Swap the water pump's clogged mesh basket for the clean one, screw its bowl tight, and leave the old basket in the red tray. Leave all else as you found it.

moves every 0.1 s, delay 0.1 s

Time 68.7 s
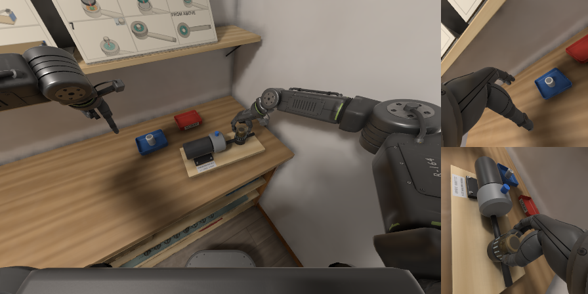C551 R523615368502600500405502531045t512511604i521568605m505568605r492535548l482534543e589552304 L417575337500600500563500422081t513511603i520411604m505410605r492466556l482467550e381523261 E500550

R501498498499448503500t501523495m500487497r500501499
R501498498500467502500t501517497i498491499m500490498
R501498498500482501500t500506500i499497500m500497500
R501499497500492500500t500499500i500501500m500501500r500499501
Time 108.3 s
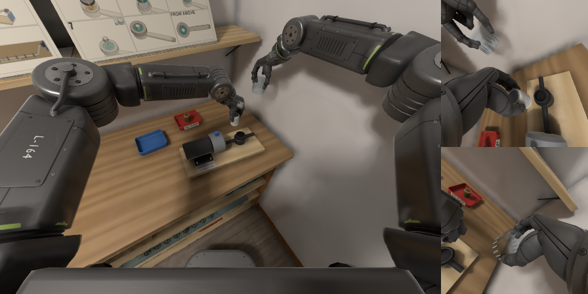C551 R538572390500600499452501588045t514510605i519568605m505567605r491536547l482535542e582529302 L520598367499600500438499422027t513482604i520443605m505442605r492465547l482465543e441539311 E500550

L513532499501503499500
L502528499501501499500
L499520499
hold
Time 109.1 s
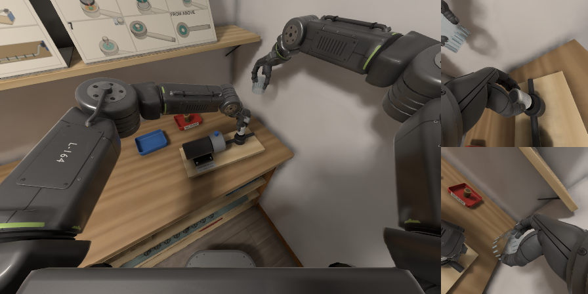C551 R539572390500600499452501588045t514510605i519568605m505567605r491536547l482535542e582529302 L523609367500600500436500423027t513482604i520443605m505442605r492465547l482465543e445546312 E500550

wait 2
Rt500524495 L498499498
hold
L498499498
hold
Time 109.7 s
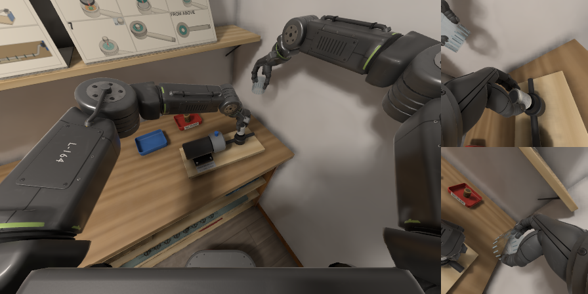C551 R539572390500600499452501588045t513510604i519568605m505567605r491536547l482535542e582529302 L523609367500600500436500423027t513482604i520443605m505442605r492465547l482465543e445546312 E500550

hold
L499502498
L500505498
L500508498
L500509498
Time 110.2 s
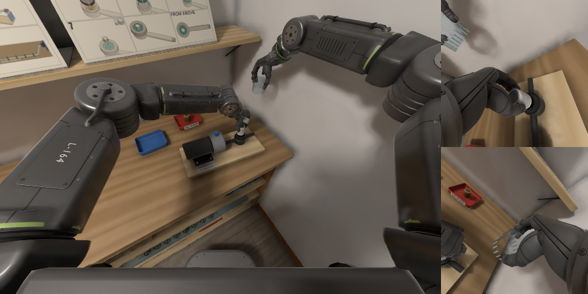C551 R539572390500600499452501588045t512510604i519568605m505567605r491536547l482535542e582529302 L523610367500600500436500423027t513482604i520443605m505442605r492465547l482465543e445546312 E500550

L499509499
L499508499e504502500
L499508499e504503500
L499507498
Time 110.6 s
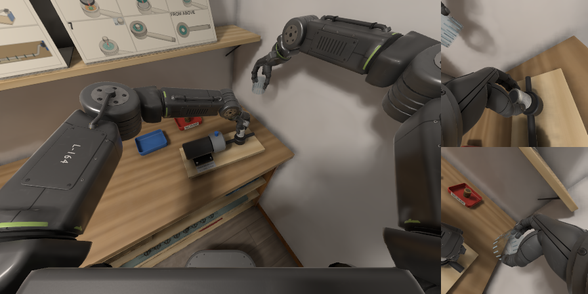C551 R539572390500600499452501588045t512510604i519568605m505567605r491536547l482535542e582529302 L523613367500600500436500423027t513482604i520443605m505442605r492465547l482465543e446548312 E500550

L499505498
hold
hold
hold
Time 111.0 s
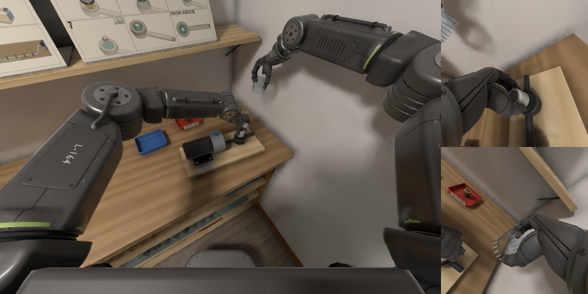C551 R539571390500600499452501588045t512510604i519568605m505567605r491536547l482535542e582529302 L523615367500600500436500423027t513482604i520443605m505442605r492465547l482465543e446548312 E500550

Lt501490498i499504499m500505499r500499500
Lt500497500i500502500m500502500r500499500
Lt500501500i500499500m500499500r500501500
Lt500501500i500499500r500501500
Lt500502500i500498500m500498500
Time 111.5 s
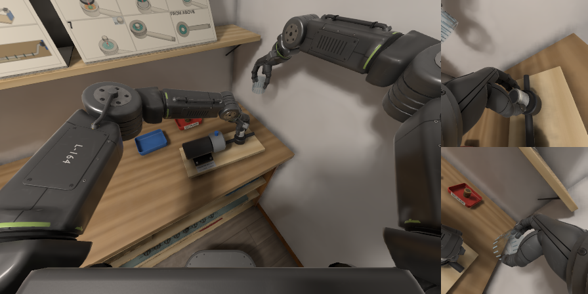C551 R539571390500600499452501588045t512510604i519568605m505567605r491536547l482535542e582529302 L523615367500600500436500423028t513483605i521442605m505441605r492464547l482465543e446548312 E500550

Lt500502500i500498500m500498500
Lt500505500i500494500m500494500r500500501l500500501
Lt500504500i500494500m500494500r500502502
Lr500501505l500501503
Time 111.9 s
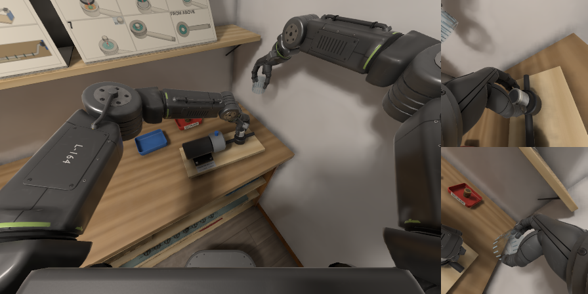C551 R539571390500600499452501588045t512510604i519568605m505567605r491536547l482535542e582529302 L523615367500600500436500423036t513486605i521438605m505437605r492465548l482465543e446548312 E500550

Li499497500r500501504l501502505
Lt500501500i499498500m500498500
L499497499t500506500i500493500m501494500r500500502l500500503
L499493499i500494500r500500502l500500501
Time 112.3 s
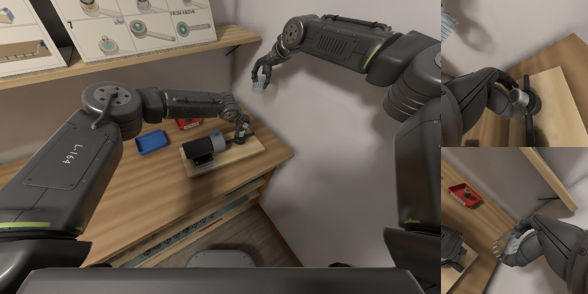C551 R539571390500600499452501588045t512510604i519568605m505567605r491536547l482535542e582529302 L523615367500600500436500423043t513488605i520434605m505433605r492466552l482467548e446548312 E500550

L499485498l500500501
R499499498 L499476498r500500502l500500501
R497501495500496500500e500501500 L496463498l500500501
R494504491500490500500e501503501 L491454498t500502500i500497500m500497500
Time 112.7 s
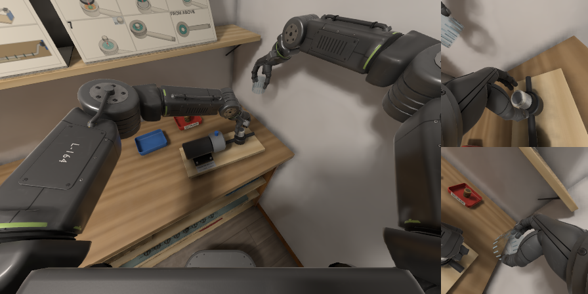C551 R538571390500600499452501588045t512510604i519568605m505567605r491536547l482535542e582529302 L523609367500600500436500423053t513494605i520428605m506428605r492466554l482467549e444545311 E500550

R489509485500482500500 L475456497t500508500i500492500m500492500r500500501
R486513480500476500500 L459465496t500508500i500492500m500492500l501500501
R483515477500472500500 L445475495i500494500e451485489
R482516476500469501500 L437483495
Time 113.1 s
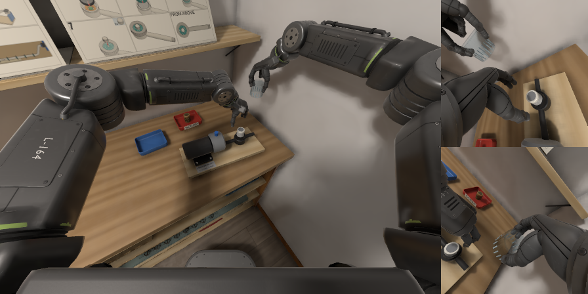C551 R536574386500600500438501578045t512510604i519568605m505567605r491536547l482535542e584531302 L516597367500600500436500423065t513499605i520422605m506422605r492466555l482467550e437539310 E500550

R482516476500468501500 L435486495
R482516475500468501500 L434489495
R483516475500468500500 L435489495e451498478
R483517476500468500500 L435489494
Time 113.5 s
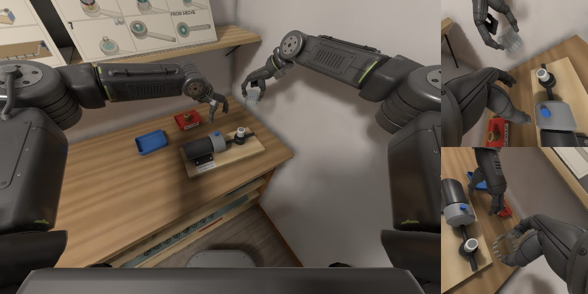C551 R530580378500600500414500551045t512510604i519568605m505567605r491536547l482535542e586537303 L495592365500600501436501423070t513502605i520419605m506420605r492466555l483467550e419536305 E500550

R485518478500470500500e489516508 L437489494
R486520481500471500500e486515508 L441490495
R488523483500471500500 L452492496
R491528486500470500500 L464494497
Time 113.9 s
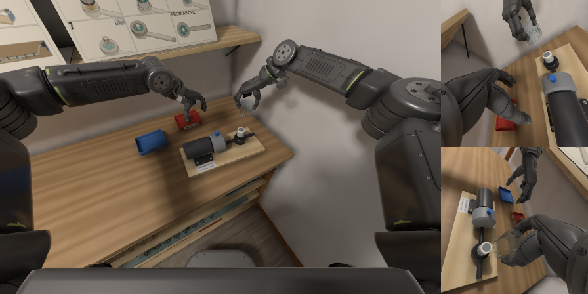C551 R524587371500600500401500513045t512510604i519568605m505567605r491536547l482535542e583544305 L472588364501600501436501423070t513502605i520419605m506420605r492466556l483467550e401536294 E500550

R494533490499471500500 L479496498
R497535494499473501500
R499535497500478500500
R500532498500484500500
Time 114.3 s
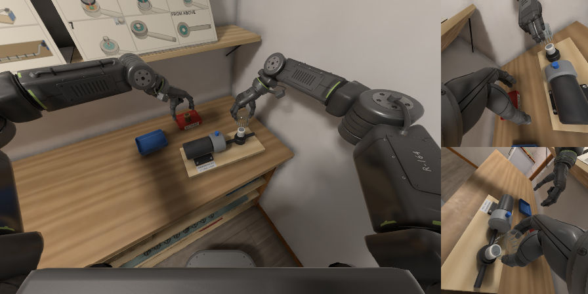C551 R522597368500600500401500483045t512510604i519568605m505567605r491536547l482535542e577550308 L465586364501600500436501423070t513502605i520419605m506420605r492466556l483467550e398537292 E500550

R501528498500490500500
R501522498
R501514498
hold
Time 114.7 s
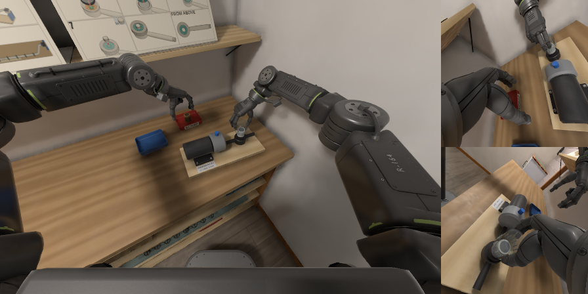C551 R522607368500600499405500468045t512510604i519568605m505567605r491536547l482535542e571557310 L465586363500600500436500423070t513502605i520419605m506420605r492466556l483467550e398537291 E500550

hold
hold
R500499498
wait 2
R501499498
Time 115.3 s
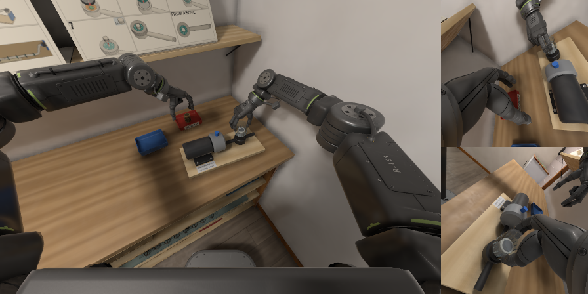C551 R522609368500600499405500468045t512510604i519568605m505567605r491536547l482535542e571558310 L465587363500600500436500423070t513502605i520419605m506420605r492466556l483467550e398537292 E500550

R502499498 L502500498
hold
hold
R501499498 L501499499
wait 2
R501501498
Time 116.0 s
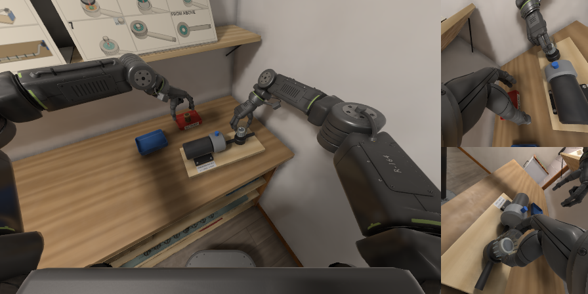C551 R523609368500600499405500468045t512510604i519568605m505567605r491536547l482535542e571558310 L465587363500600500436500423070t513502605i520419605m506420605r492466556l483467550e398537292 E500550

R502502498
R502503498e497499500
R501504498
R501505498
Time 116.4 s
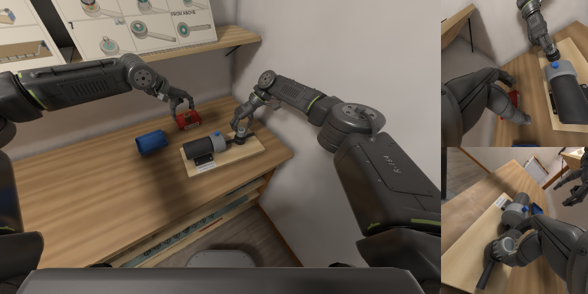C551 R523611367500600499405500468045t512510604i519568605m505567605r491536547l482535542e571558310 L465587363500600500436500423070t513502605i520419605m506420605r492466556l483467550e398537292 E500550

R500506498
R500506499
R500506499
R501504498501503500500
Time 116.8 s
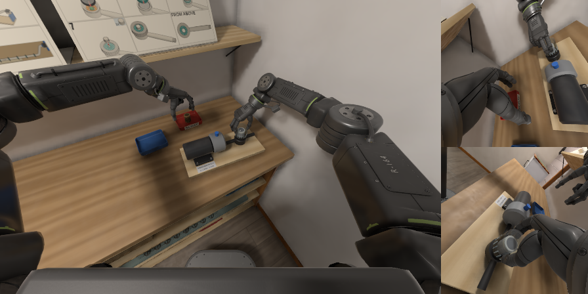C551 R523613368500600499405500468045t512510604i519568605m505567605r491536547l482535542e571559310 L465587363500600500436500423070t513502605i520419605m506420605r492466556l483467550e398537292 E500550

R501501498501507500500
R502500498500517500500
R501500499500528500500
R502500499500545500500e542488486
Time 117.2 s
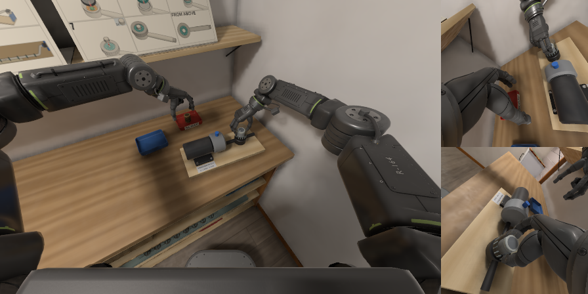C551 R523614368500600500401500484045t512510604i520568605m506567605r491536547l482535542e577559308 L465587364500600500436500423070t513502605i520419605m506420605r492466556l483467550e398537292 E500550

R502500498501559500500
R502500498501561501500
R501500497501557502500e518456489
R501500497501551502500
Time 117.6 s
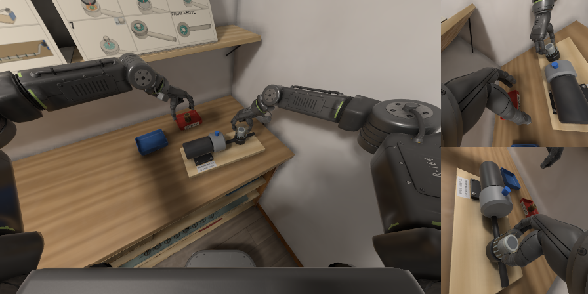C551 R523613368502600500409502542045t512511604i520568605m506568605r491536547l482535542e588552304 L465586364500600500436500423070t513502605i520419605m506420605r492466556l483467550e398537292 E500550

R501500497500548502500e488451499
R501500496500546501500e489473501
R501500497500546501500e496500502
R501500498501552501500t504522496i500487499m499487498
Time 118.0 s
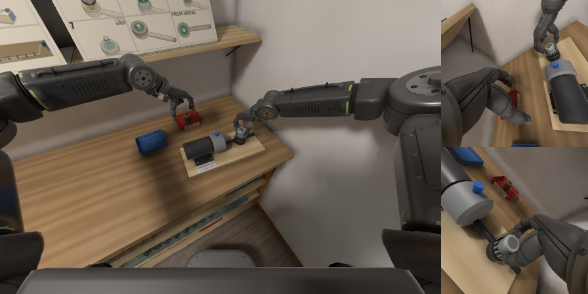C551 R524613367501600500446501584045t511511604i520569605m506569605r491536547l482535542e587537302 L465587364500600500436500423070t513502605i520419605m506420605r492466556l483467550e398537292 E500550

R501500498501562501500
R501500498501570500500e463508517
R500500498501574500500e449503519
R499501497501576499500e433493518
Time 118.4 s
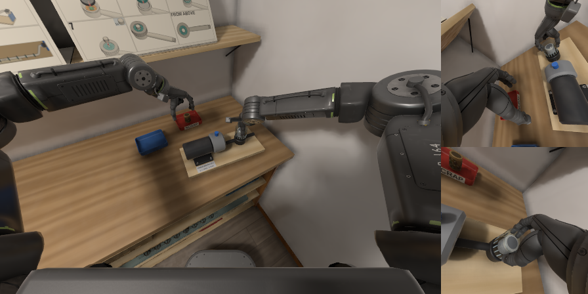C551 R523614367499600500514500599044t513511604i521569605m505568605r491536547l482535542e582540305 L465587364500600500436500423070t513502605i520419605m506420605r492466556l483467550e398537292 E500550

R500501497500576499500e423488514
R499500497500566499500e428489508
R499500497500549499500e442493503
R500500498500530499500
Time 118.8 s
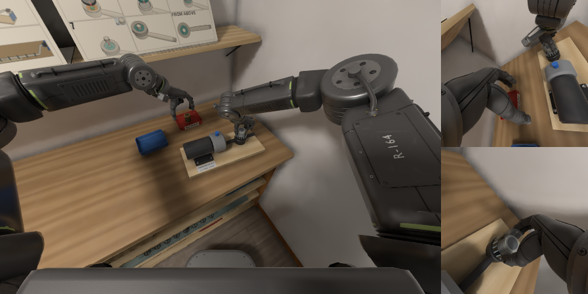C551 R524614367500600501582500557044t513511604i521568605m505567605r491536547l482535542e561536310 L465587364500600500436500423070t513502605i520419605m506420605r492466556l483467550e399537292 E500550

R500500498500515499500
hold
hold
hold
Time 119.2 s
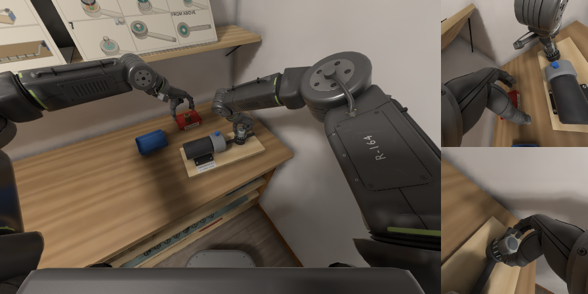C551 R523614367501600501591499541044t513511604i521568606m505568606r491536547l482535542e551535310 L465587364500600500436500423070t513502605i520419605m506420605r492466556l483467550e398537292 E500550

R500500498499503501500t502516498i498491499m500491498e493500500
R500500498499505501500t500505500i500497500m500497500e490500500
R500500499499503500500t500499500i500501500m500501500
R500500499500495500500
